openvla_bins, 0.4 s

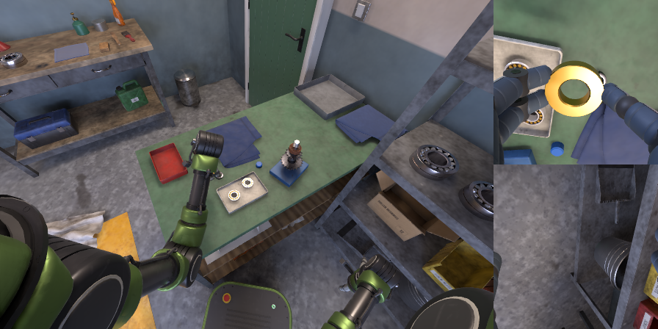R 433 444 814, 32 31 90, 69 -72 0, 126, tips 0 -75 146, 12 74 147, -12 74 147. L -153 25 818, 1 59 81, -59 -65 48, 41, tips 0 29 144, 12 -28 146, -12 -29 146. Base. Camera 1642, 0 -59 -81

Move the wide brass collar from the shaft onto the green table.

128 128 128 128 128 128 255 128 128 128 128 128 128 128 128 128 64 162 144 128 125 123 53 128 128 128 128 128 128 128 128 128 128 128 128
